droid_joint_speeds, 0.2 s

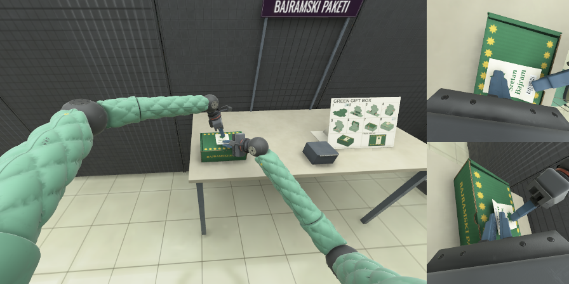R joints 20 27 -22 116 -138 56 105, 800 -120 103, 69 57 -43, 53 0 85, 9. L joints 88 17 -100 76 101 -62 -34, 886 -117 100, 0 -35 -94, -100 0 0, 0. Torso joints 650. Base. Camera 147 -8 640, 78 -6 -63, -7 -100 0

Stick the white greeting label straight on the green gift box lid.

[0.01, -0.02, -0.01, -0.01, -0.02, 0.00, 0.00, 0.92, 0.00, 0.00, 0.00, 0.00, 0.00, 0.00, 0.00, 1.00, 0.000, 0.000, 0.000, 0.00]
